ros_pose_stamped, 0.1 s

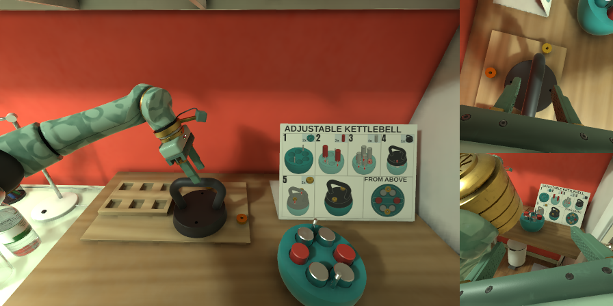R 107 -347 282, 80 57 -19, 59 -72 35, 110. L 557 275 180, 15 -39 -91, -94 -35 0, 52. Base. Head 22 31. Camera 190 33 501, 79 32 -52, 37 -93 0
right_pose: {position: {x: 0.1074, y: -0.3466, z: 0.2821}, orientation: {x: -0.679, y: -0.364, z: -0.632, w: 0.079}}
right_gripper: {position: 0.1100}
left_pose: {position: {x: 0.5568, y: 0.2754, z: 0.1800}, orientation: {x: 0.802, y: -0.557, z: 0.178, w: 0.121}}
left_gripper: {position: 0.0518}
base: {forward: 0.0000, left: 0.0000, turn_left: 0.000}
head: {pan: 0.381, tilt: 0.544}

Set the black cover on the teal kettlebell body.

right_pose: {position: {x: 0.1073, y: -0.3465, z: 0.2821}, orientation: {x: -0.679, y: -0.364, z: -0.632, w: 0.079}}
left_pose: {position: {x: 0.5570, y: 0.2757, z: 0.1514}, orientation: {x: 0.804, y: -0.555, z: 0.178, w: 0.121}}
left_gripper: {position: 0.0447}
